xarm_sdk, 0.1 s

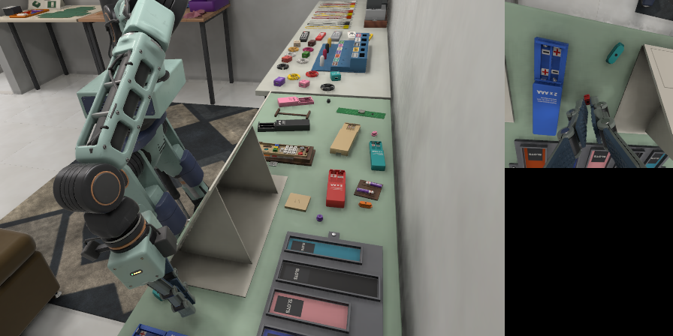R 276 -579 44, 28 7 -96, -26 97 0, 8. Base. Camera 472 -951 588, -13 82 -56, 99 11 -6
arm.set_servo_cartesian([275.8, -578.7, 44.2, -179.8, 16.7, -164.8])
arm.set_gripper_position(48)
base.move(0.0, 0.0, 0.0)

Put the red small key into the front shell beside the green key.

arm.set_servo_cartesian([272.3, -579.6, 80.2, -179.8, 16.7, -164.3])
arm.set_gripper_position(34)
base.move(0.0, 0.1, 0.0)
